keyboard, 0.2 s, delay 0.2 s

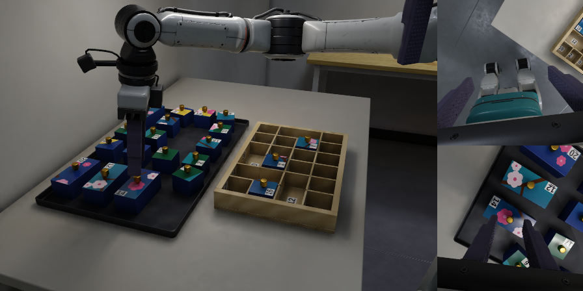R -162 392 656, -11 99 -1, -5 0 100, 44. L 243 122 378, 0 100 0, -38 0 92, 128. Base. Camera 484, 0 48 88, 100 1 0

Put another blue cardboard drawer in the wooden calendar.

R> f4
